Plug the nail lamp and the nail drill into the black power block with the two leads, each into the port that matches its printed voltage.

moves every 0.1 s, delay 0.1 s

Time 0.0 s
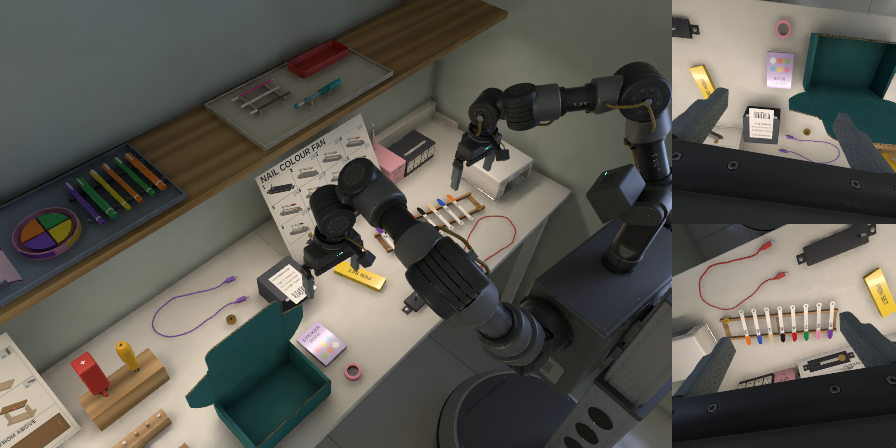C548 R586743505500600500420500440110e657666489 L496738419500600500420500440110e540672373

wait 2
L500500498501501500500
L500500496503502499500
L500500493505503499500
L501500491506504498500
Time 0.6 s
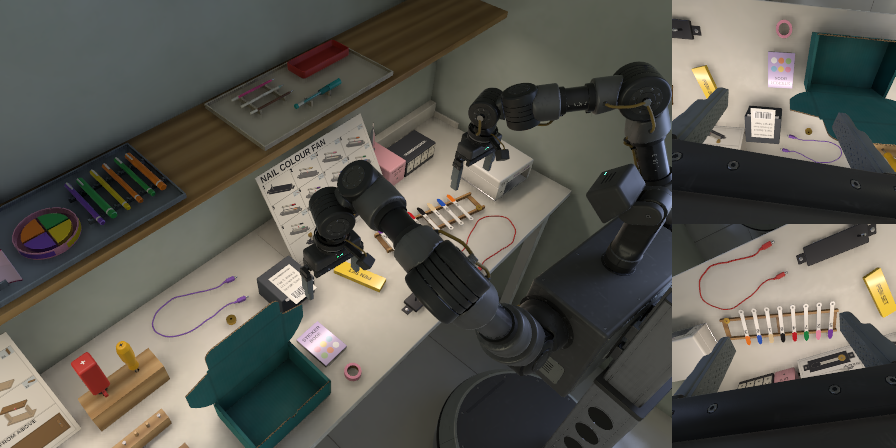C548 R586743505500600500420500440110e657666489 L496738418501600503419503442110e540673370

L501501489508505498500
L502502489510506498500
L503503489512508497500e499515463
L504505489514510497500e499519461
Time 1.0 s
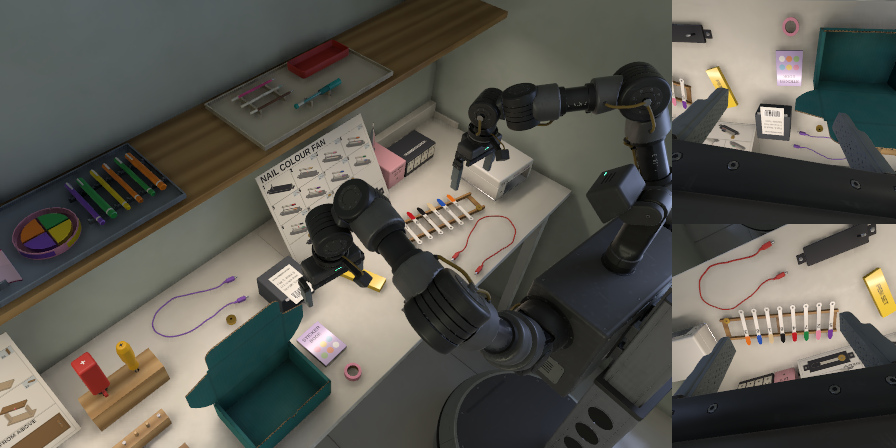C548 R586743505500600500420500440110e657666489 L497738414504599514415511448110e539676361

L504508487515512497500e497525458
L504516483515514498500e495532457
L504523480514515498500e494536457
L506530483515517497500e492542459
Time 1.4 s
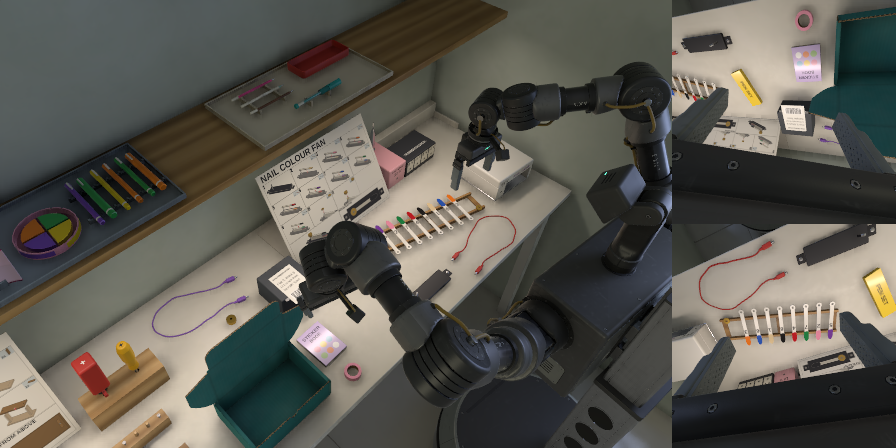C548 R586743505500600500420500440110e657666489 L498743408512594533408523467110e538686345

L510533490516520498500e489546464
L514535498518522498500e487551469
L517535506519524499500e484555475
L521535514520526500500
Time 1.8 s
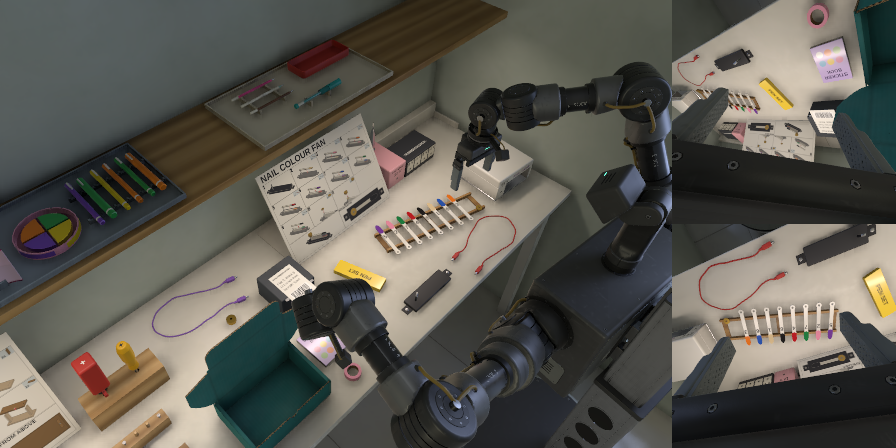C548 R586743505500600500420500440110e657666489 L502756405526583548405530500110e534704329

L525536521521529502500e479557491
L529536526521531503500e477556499
L534533532522532504500e475555508
L538528536522533505500e473551517
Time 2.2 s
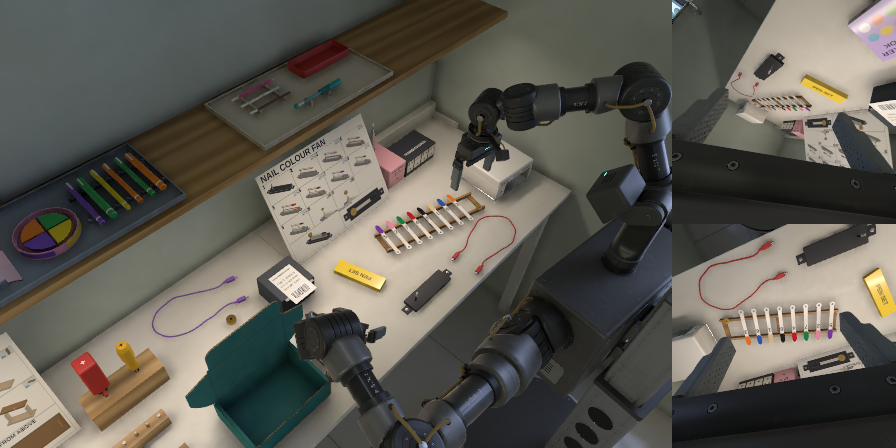C548 R586743505500600500420500440110e657666489 L513771414546569556414520546110e526727325

L543522539523535506500e472544527
L545516539523536507500e472536533
L548512538523536508500e472531538
L550508534523536509500e475522542
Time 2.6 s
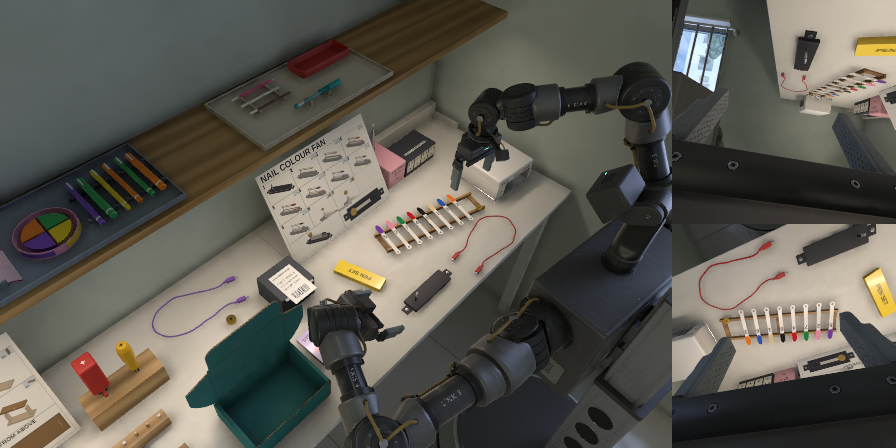C548 R586743505500600500420500440110e657666489 L530779429567557548446492584110e514745334

L549504529522536509500e476511546
L547501523521535509500e478504547
L545501518520534509500e481498547
L542501513518532509500e484492546
